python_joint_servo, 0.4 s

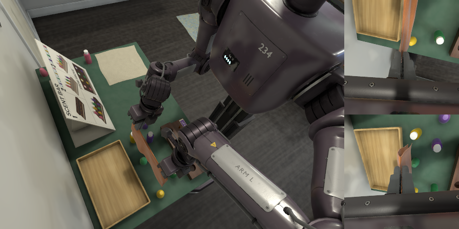R joints -10 -1 -16 124 -43 -101 144, 397 -83 236, 29 1 -96, -96 -4 -29, 2. L joints 97 32 -120 125 -66 -26 91, 390 117 235, 29 2 -96, -96 -4 -29, 2. Torso joints 908. Base. Camera 533 198 909, -36 -35 -87, -85 50 15
right.servo_j([-0.167, -0.011, -0.287, 2.158, -0.743, -1.757, 2.517])
right.gripper.move(0.002)
left.servo_j([1.695, 0.561, -2.090, 2.175, -1.146, -0.457, 1.597])
left.gripper.move(0.002)
torso.move(0.908)
base.move(0.000, 0.000, 0.000)

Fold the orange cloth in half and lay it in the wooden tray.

right.servo_j([0.099, -0.057, -0.220, 1.862, -0.723, -1.709, 2.465])
right.gripper.move(0.000)
left.servo_j([1.680, 0.533, -2.075, 1.870, -1.039, -0.329, 1.326])
torso.move(0.913)
